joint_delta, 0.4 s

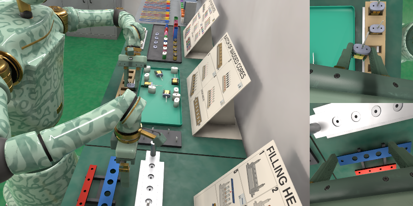R joints 97 64 -78 102 130 -120 79, 508 -355 100, 0 0 -100, 0 -100 0, 110. L joints 95 43 -81 118 -109 81 -53, 456 68 99, 1 -48 -88, -97 20 -12, 35. Torso joints 227. Base. Camera 581 -816 678, -2 80 -60, 100 6 5

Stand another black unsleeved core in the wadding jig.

L311619630569662288528492 B500500500
